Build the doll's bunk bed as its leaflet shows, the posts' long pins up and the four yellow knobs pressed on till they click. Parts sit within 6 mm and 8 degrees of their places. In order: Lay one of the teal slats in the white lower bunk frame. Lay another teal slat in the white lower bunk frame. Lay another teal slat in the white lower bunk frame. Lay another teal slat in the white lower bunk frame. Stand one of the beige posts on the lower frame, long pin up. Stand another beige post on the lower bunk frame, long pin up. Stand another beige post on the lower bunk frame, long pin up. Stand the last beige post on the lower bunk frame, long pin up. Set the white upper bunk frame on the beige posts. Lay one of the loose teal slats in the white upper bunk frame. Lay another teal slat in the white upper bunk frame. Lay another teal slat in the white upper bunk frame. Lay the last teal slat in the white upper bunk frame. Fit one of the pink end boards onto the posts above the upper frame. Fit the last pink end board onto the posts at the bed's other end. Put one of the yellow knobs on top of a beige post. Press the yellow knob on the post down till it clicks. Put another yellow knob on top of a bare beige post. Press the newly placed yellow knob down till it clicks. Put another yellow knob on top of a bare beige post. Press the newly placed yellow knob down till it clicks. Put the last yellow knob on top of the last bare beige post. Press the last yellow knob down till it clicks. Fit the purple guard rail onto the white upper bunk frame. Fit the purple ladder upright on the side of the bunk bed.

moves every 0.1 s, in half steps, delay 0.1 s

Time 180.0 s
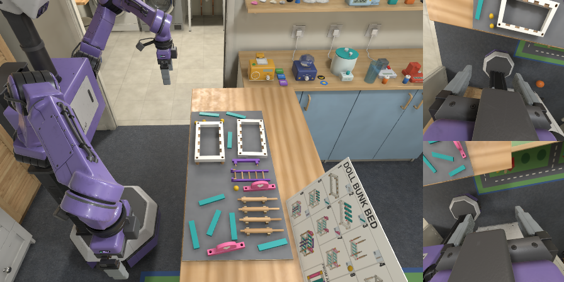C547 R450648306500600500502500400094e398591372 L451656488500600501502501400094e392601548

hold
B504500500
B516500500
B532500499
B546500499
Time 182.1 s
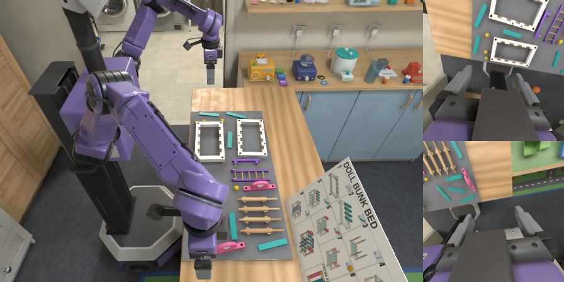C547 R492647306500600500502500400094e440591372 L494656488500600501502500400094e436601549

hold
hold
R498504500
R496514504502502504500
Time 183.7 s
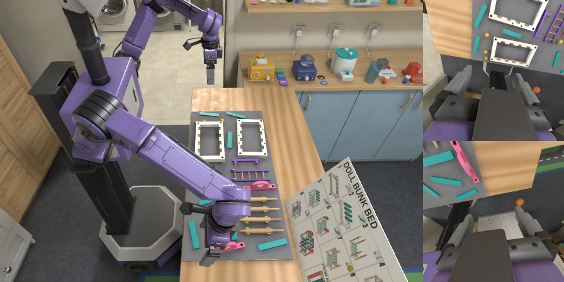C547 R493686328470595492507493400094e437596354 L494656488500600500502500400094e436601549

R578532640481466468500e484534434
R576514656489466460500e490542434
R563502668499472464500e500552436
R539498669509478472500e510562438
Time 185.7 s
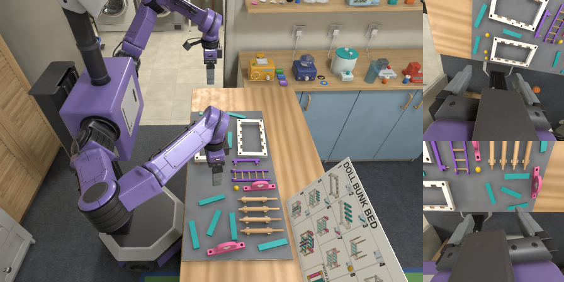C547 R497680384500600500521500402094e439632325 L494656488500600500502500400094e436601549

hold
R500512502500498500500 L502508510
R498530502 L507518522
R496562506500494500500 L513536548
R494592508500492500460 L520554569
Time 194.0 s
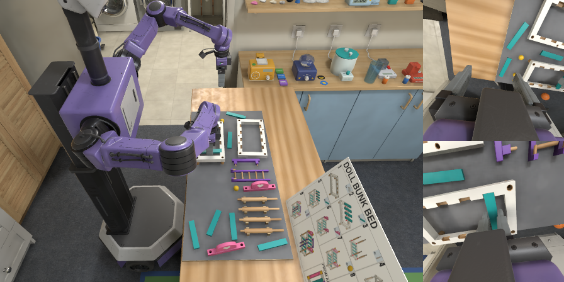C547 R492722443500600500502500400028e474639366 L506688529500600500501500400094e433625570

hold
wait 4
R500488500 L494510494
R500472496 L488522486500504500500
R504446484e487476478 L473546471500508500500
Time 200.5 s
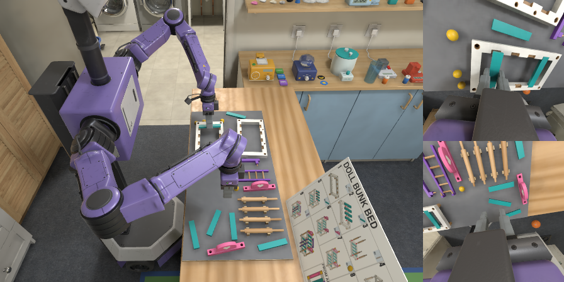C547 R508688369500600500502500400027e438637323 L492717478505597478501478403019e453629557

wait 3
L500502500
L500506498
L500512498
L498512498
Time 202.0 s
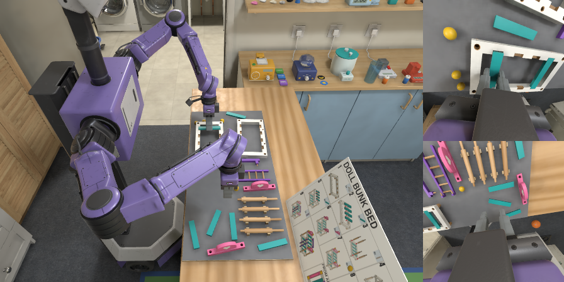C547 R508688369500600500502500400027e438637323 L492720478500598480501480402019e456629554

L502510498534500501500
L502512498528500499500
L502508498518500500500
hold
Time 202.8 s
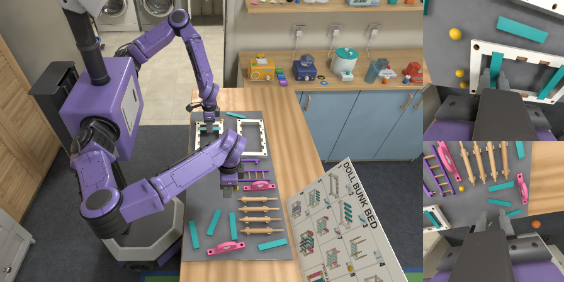C547 R508688369500600500502500400027e438637323 L492722477500600500502500400019e461624543

L500502500500500500510
hold
hold
hold
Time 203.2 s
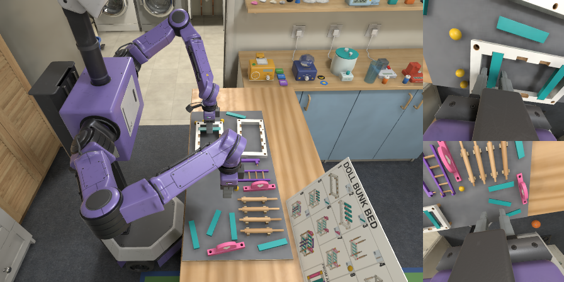C547 R508688369500600500502500400027e438637323 L492722477500600500502500400029e461624543

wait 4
L500488500
L502474502500502500503
L512452514500506500500e483490520
L527440527500514500500
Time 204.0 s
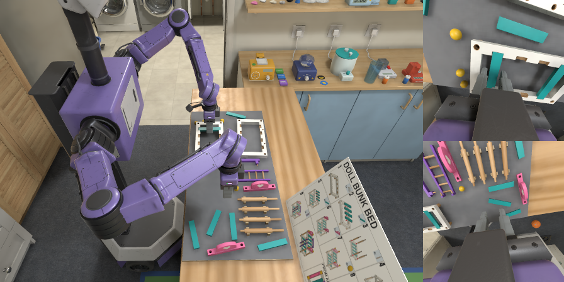C547 R508688369500600500502500400027e438637323 L492720477500600500501500400032e460623543

L551446553500520500500
L574464576500526500500
L590484592500526500500
L597498599500528500500e491540538
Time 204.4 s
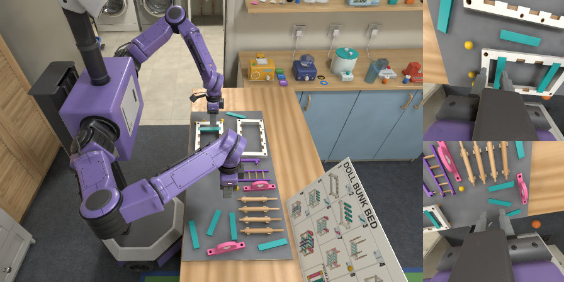C547 R508688369500600500502500400027e438637323 L500712485500600500491500400032e456624550

L599506601500526500500e497544530
L597512601500526498500e503544522
L591520594500526498500e508542512
L582528584502526498500e510540506
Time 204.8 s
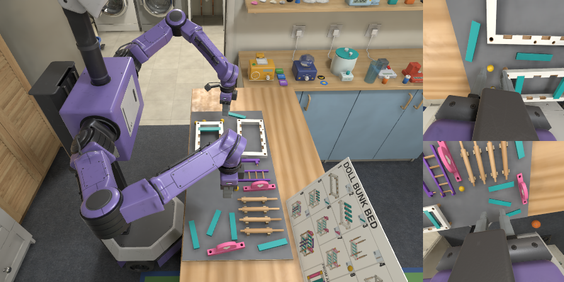C547 R508688369500600500502500400027e438637323 L516713501499600499476499403032e456631554

L562542562502522498500
L541550541502518498500
L521546519
L508536508
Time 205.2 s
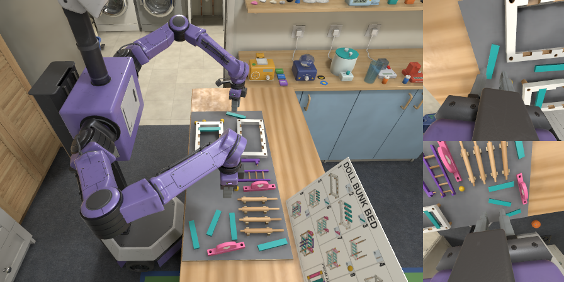C547 R508688369500600500502500400027e438637323 L525719511500600500465499406032e459637553

hold
hold
hold
hold
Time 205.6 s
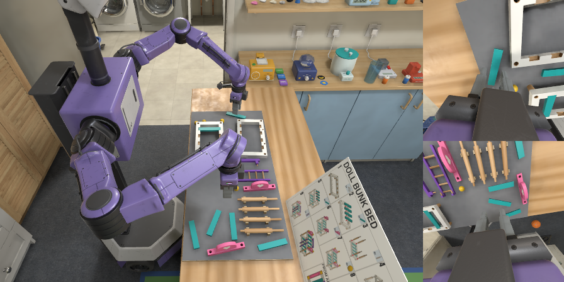C547 R508688369500600500502500400027e438637323 L526722511500600500463500407032e459638553

hold
L498508498
L498518496
L496530496
L498536498
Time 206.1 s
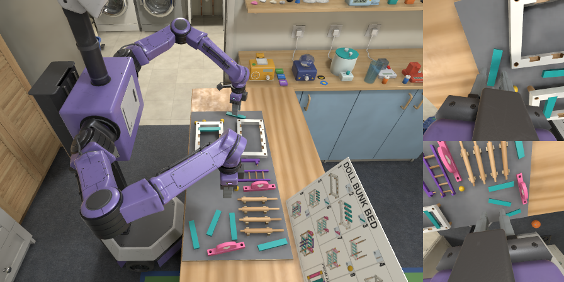C547 R508688369500600500502500400027e438637323 L525725511500600500464500407032e460638553

L498534500
L500526500
L500516500
hold
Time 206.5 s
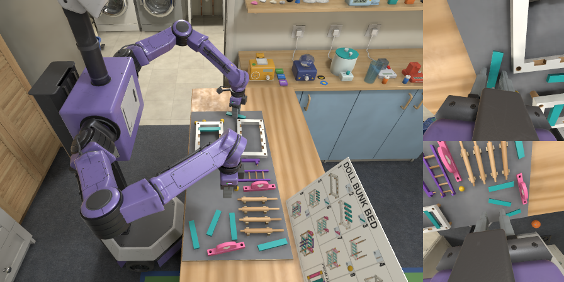C547 R508688369500600500502500400027e438637323 L525729511500600500464500407032e461640552

hold
L500500500500500500468
hold
hold
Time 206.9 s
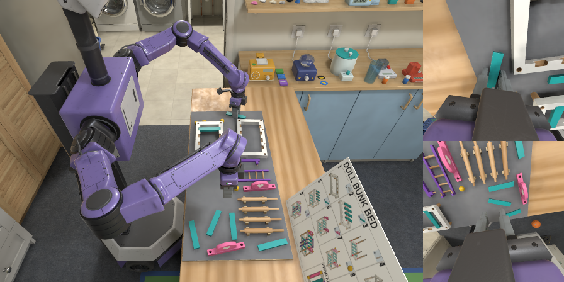C547 R508688369500600500502500400027e438637323 L525730511500600500464500407019e461640552

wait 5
L498488500
L496472496498498500500e492492508
L483450478496492500500e486482512
L467436455490486502500
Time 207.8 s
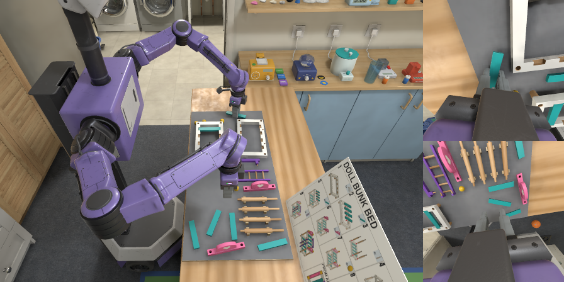C547 R508688369500600500502500400027e438637323 L525726510500600499465499407019e460639553

L446434427488480502500
L427442402486476502500
L417452388484474502500e486462500
L411460380484474502500e492464494
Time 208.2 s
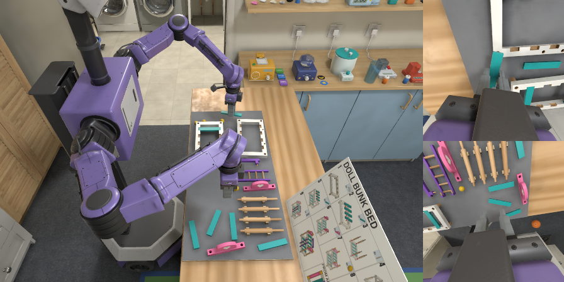C547 R508688369500600500502500400027e438637323 L515717497501600493476493403019e457633554

L409464378484476500500e496468490
L409468378484476500500
R500500500 L411476380484476500500
L417488390484476500500
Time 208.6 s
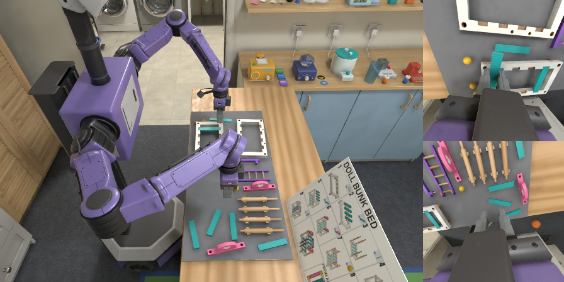C547 R508688369500600500502500400027e438637323 L502712478503599485489485402019e457627552

L434510412486478500500e513486474
L454530437486482498500
L475538465490488500500
L488536484
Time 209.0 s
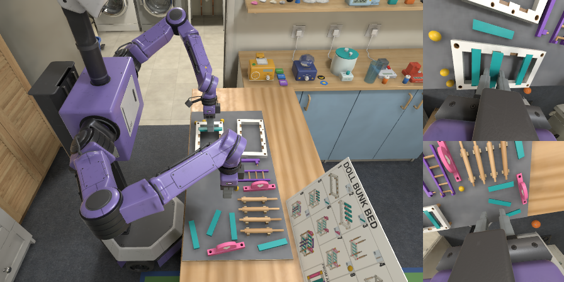C547 R508688369500600500502500400027e438637323 L493715467505598478499478402019e459626548

L496522494
hold
hold
hold
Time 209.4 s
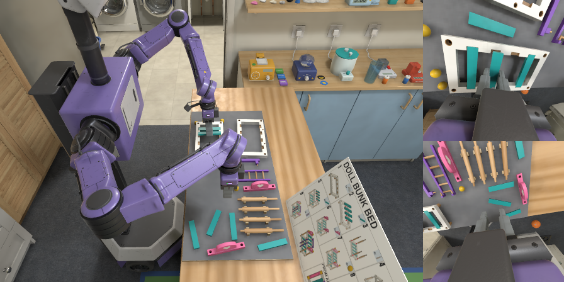C547 R508688369500600500502500400027e438637323 L492717466505597477500477403019e460627547

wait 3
L500502500
L500506500
L502512500
L500512500
L498508500
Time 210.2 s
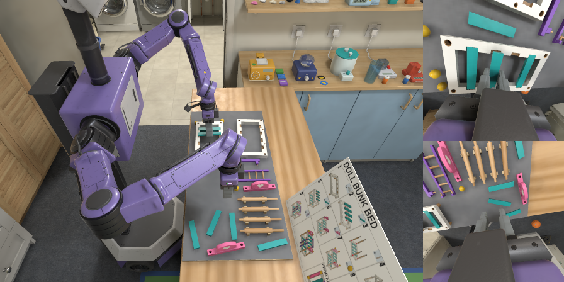C547 R508688369500600500502500400027e438637323 L492718466505597477500477403019e460627547

L496506500500498502500
L496506498500498506500
L498506500500500510500
L500504502502500508500
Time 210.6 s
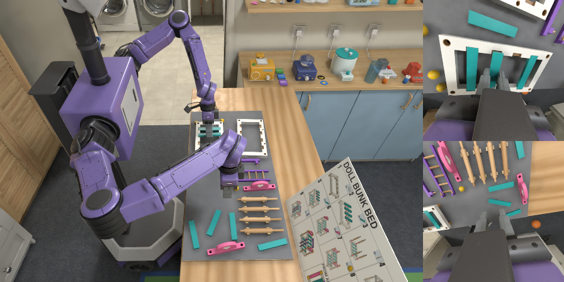C547 R508688369500600500502500400027e438637323 L492719466503597477501477403019e461628546

L500504504510500506500
L500504504524500501500
L500508502534500501500e524474431
L502510500536500501500
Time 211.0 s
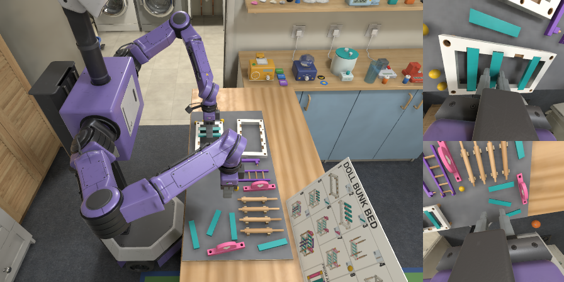C547 R508688370500600500502500400027e438637323 L492720466500599484502484401019e463625541

L502512498530500499500
L502508498518500500500
hold
hold
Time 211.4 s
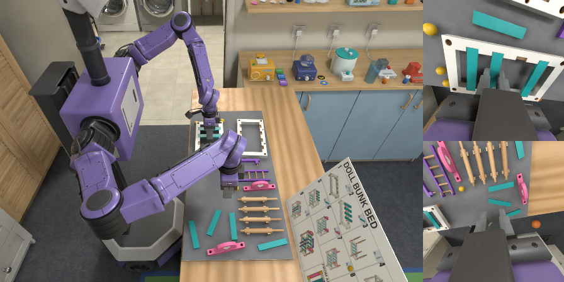C547 R508688369500600500502500400027e438637323 L492722466500600500502499400019e465623533

hold
hold
L500502500500500500510
hold
hold
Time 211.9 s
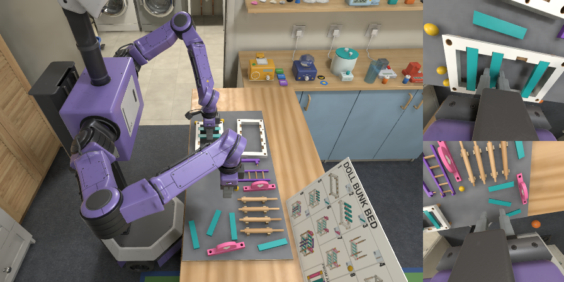C547 R508688369500600500502500400027e438637323 L492722466501600500502500400029e465623532

hold
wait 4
L500488500
L500474500500498500500
L502454500500490500500
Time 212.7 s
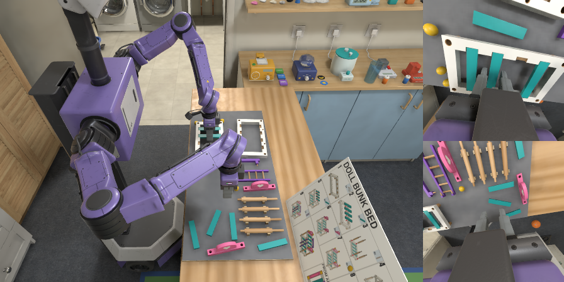C547 R508688369500600500502500400027e438637323 L492721466501600500502500400029e465622533

L506440502500480500500e482470508
L512444504500468502500
L518458506500460502497
L524478507500454502500
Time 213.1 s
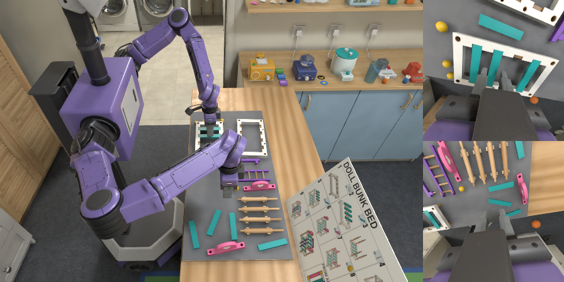C547 R508687369500600500502500400027e438637323 L493713466500600500513500401029e462618534

L528490509500450500500
L530498509500450500500e498492492
L530502511500450500500e500496490
L530502511500450500500e502498490
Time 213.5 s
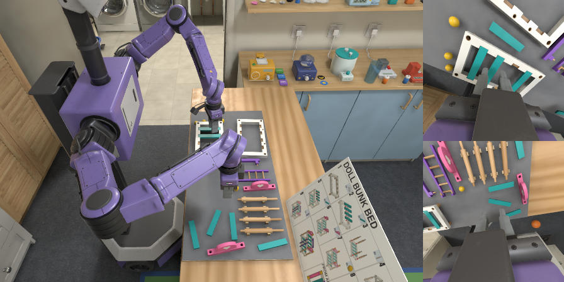C547 R508688369500600500502500400027e438637323 L498711468500600500539500408026e462616532

L530504511500450500500e502496486
L532504511500450500500e502494486
L530504509500450500500e504496484
L532502511500450500500e504496484
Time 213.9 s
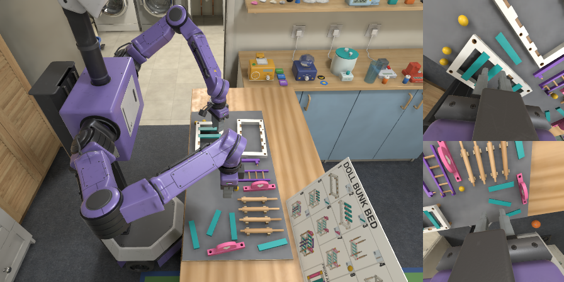C547 R508688369500600500502500400027e438637323 L503712469500600500562500422026e462615530

L530504511500450500500e504496484
L532502511500450500500e504496484
L530504511500450500500e504498484
L530502509500450500500e504498484
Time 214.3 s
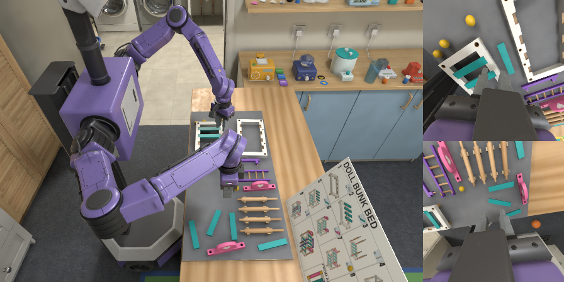C547 R508688369500600500502500400027e438637323 L508712471500600500581500442026e463615527

L530504511500450500500e504498482
L530506511500450500500e504500482
L530510511500452500500e506502482
L526518509500454500500e508506482
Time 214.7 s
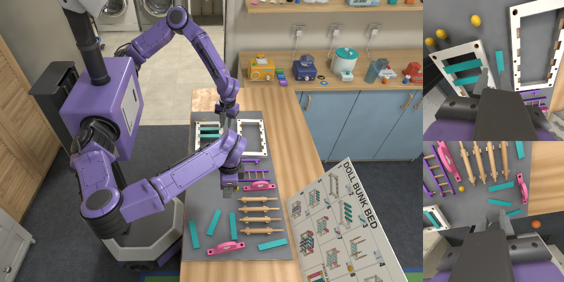C547 R508688369500600500502500400027e438637323 L512713473499600500594500466026e463615524

L522526507500458500500e510508482
L514536506502464500500e514514482
L508542502500472500500
L504540502
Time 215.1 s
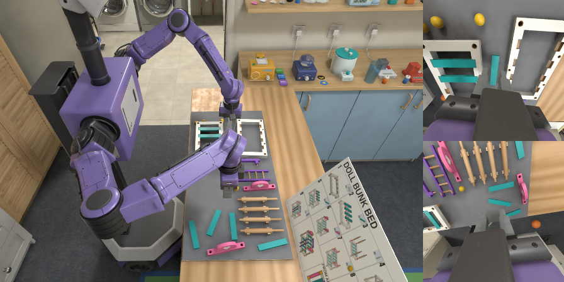C547 R508688369500600500502500400027e438637323 L516717474499600500599501488026e465617522

L502534500500492498500
hold
L500510500
hold
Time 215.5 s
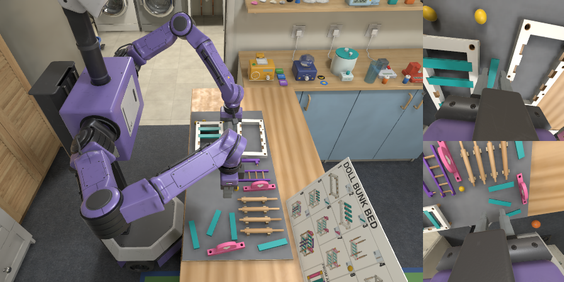C547 R508688369500600500502500400027e438637323 L516722474500600500600500493026e467618520

hold
hold
L500510500
L500518500
L500530500
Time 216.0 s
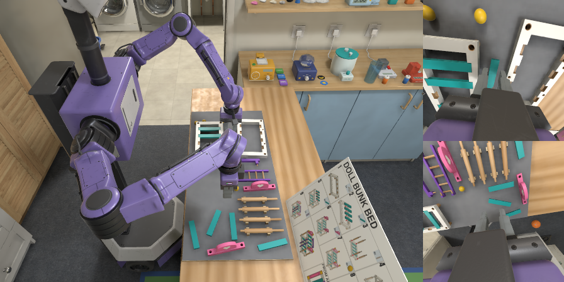C547 R508688369500600500502500400027e438637323 L516723474500600500600500493026e467619520

L500534500
L500532500
L500524500
L500516500
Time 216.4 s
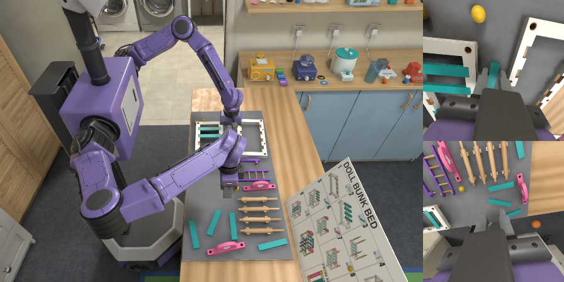C547 R508688369500600500502500400027e438637323 L516728474500600500600500493026e468621519

L500508500500500500500
hold
L500500500500500500474
hold
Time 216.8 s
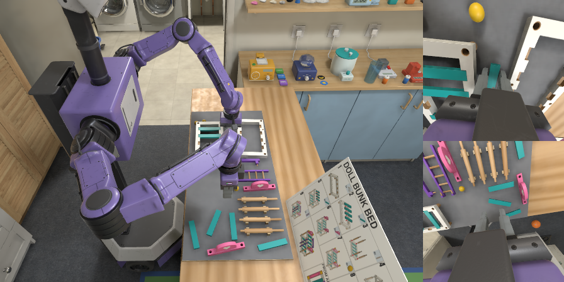C547 R508688369500600500502500400027e438637323 L516730474500600500600500493026e469622518

hold
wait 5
L500488500
L500472500500502500500
L500444500500512498500e483474520
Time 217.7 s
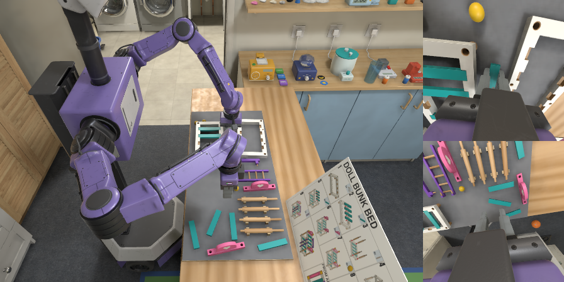C547 R508688369500600500502500400027e438637323 L516729474500600500600500493019e468621519

L500418500500524496500e475464529
L500396498500536494500e467456537
L498388496500544494500e465456537
L494394492500548494500e467460535
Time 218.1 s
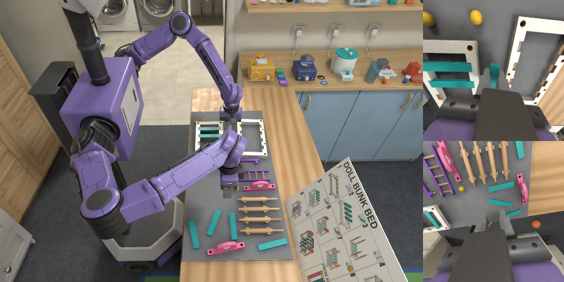C547 R508688369500600500502500400027e438637323 L516717474503600500598497480019e464615523

L490410488500548494500e471470531
L486434484498550494500
L481454478498550494500
L477474475498550492500
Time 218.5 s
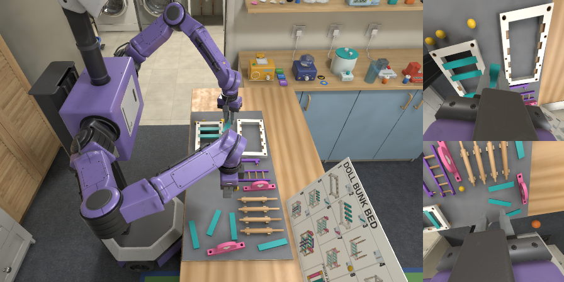C547 R508688369500600500502500400027e438637323 L515703472506600498589494455019e460611528

L473486471498548492500
L471494469496548492500
L469498467496548494500e500510518
L469500467496550494500
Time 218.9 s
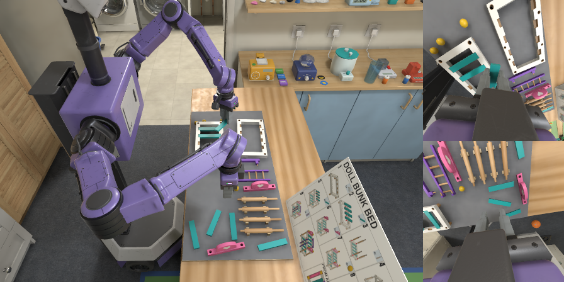C547 R508688369500600500502500400027e438637323 L511700467509599495574490433019e459610530

L469502469496550494500
L471500469494550494500
L469500467494550496500
L469500467492548496500e506520518
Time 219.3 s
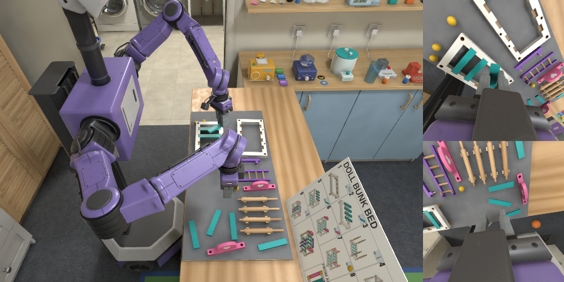C547 R508688369500600500502500400027e438637323 L506700462510599490553486416019e459612533

L469504469492550496500e508524518
L473516471492548496500e512530518
L475530475494550496500e516534514
L479546479494546496500e522544511
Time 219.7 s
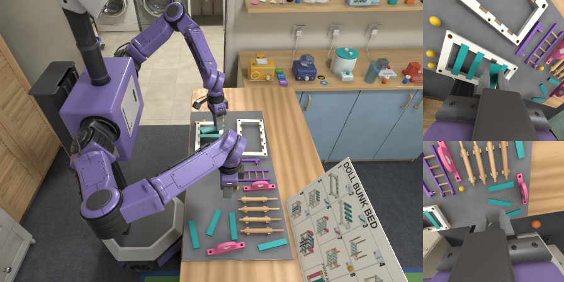C547 R508688369500600500502500400027e438637323 L501702457508598483528482406019e461616535

L486560484494542496500
L490566490494534496500
L494566494494528498500
L496554498
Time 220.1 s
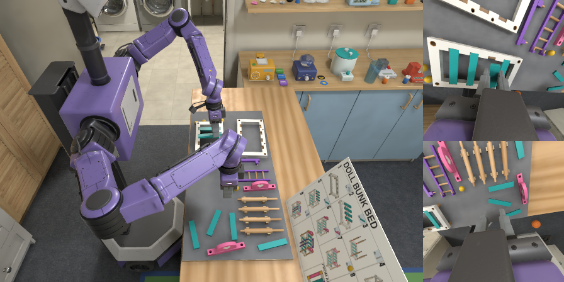C547 R508688369500600500502500400027e438637323 L499711455506598479506479403019e464624536

L498538498
L498522500
L500510500
hold
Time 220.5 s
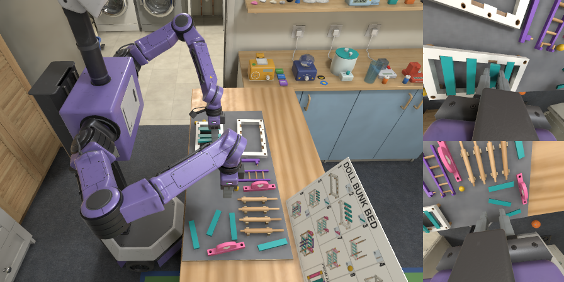C547 R508688369500600500502500400027e438637323 L499717454505597477501477403019e466626536

hold
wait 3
L500502500
L500506500
L502512502502500498500
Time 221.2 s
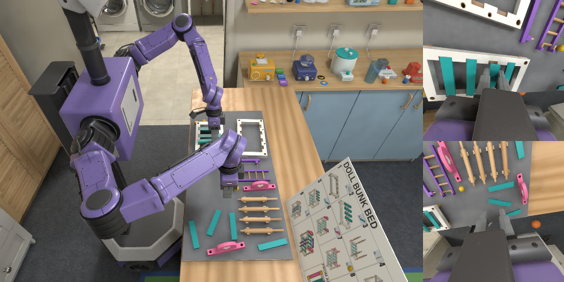C547 R508688369500600500502500400027e438637323 L499717454505597477501477403019e466626536

L502512502
L498508500
L496506500500500502500e502510504
L496506500498500508500
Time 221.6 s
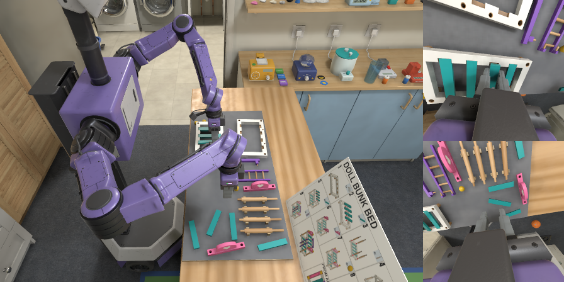C547 R508688369500600500502500400027e438637323 L499719454505597478501478402019e466627535

L498508502498500510500
L500506504500500510500
L500506504510500506500
L500506502524500501500
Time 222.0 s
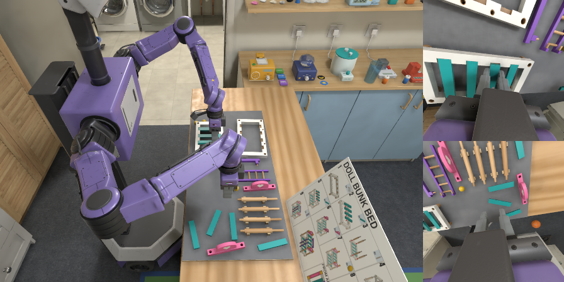C547 R508688369500600500502500400027e438637323 L499720455500598478502478402019e467629535

L500508502534500501500
L502510500534500501500
L502510498530500501500
L502510498520500499500
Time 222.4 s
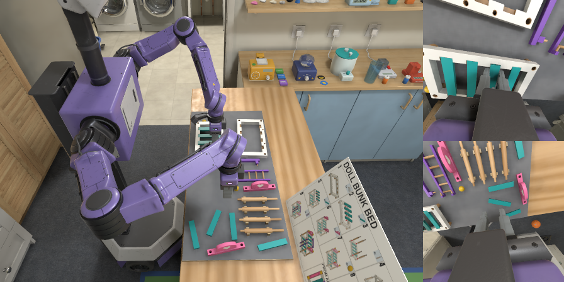C547 R508688369500600500502500400027e438637323 L499721455500600495502495400019e469625524

hold
L500500500500500500500
L500500500496500500500
hold
